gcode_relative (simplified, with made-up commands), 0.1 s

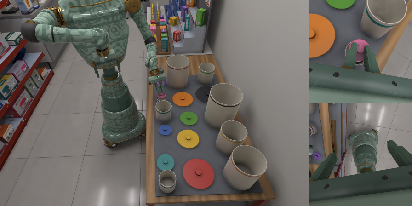R 409 -40 348, 0 0 -100, 0 -100 0, 110. L 452 258 109, 67 3 -74, 4 -100 0, 16. Base. Camera 1301 -109 982, -65 24 -72, 39 92 -4

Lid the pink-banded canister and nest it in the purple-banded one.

T2 G91 G1 X-0.1 Y-0.1 Z-12.2 A0.0 B0.0 C0.0 S0.4
